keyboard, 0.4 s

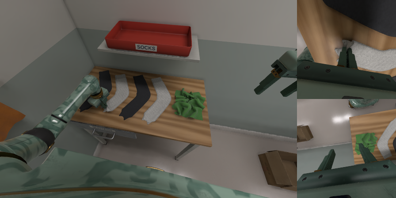R 387 271 225, 1 100 -1, -99 1 12, 69. L -278 608 381, 1 100 2, 48 -2 88, 3. Base. Head 11 54. Camera 1432, 0 81 58, 100 0 0

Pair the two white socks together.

L> d7 r24 w7 i2 l1
